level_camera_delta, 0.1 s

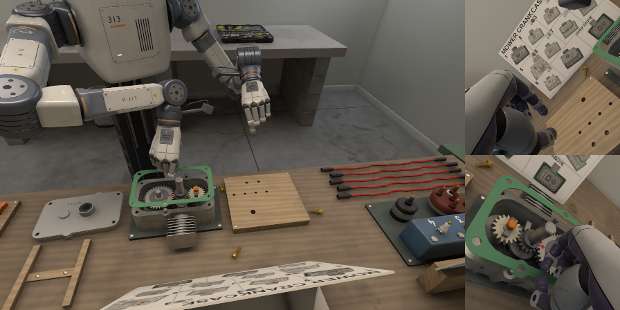R -155 496 523, -6 99 9, -2 9 -100, 0, tips 17 35 106, 19 56 108, 6 44 68, -10 41 61, -21 41 55. L 72 402 611, 18 93 -31, 4 31 95, 9, tips 15 -30 124, 15 -64 125, 6 -44 74, -10 -40 66, -21 -39 59. Base. Camera 604, 2 63 77, 100 -3 0

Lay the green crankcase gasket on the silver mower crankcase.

R500504499499500499499t500502499i500499499m500500501r500500500l501499501 L500500500500500500499t500501500i500500500m500500500r500500500l500500500 B500500500
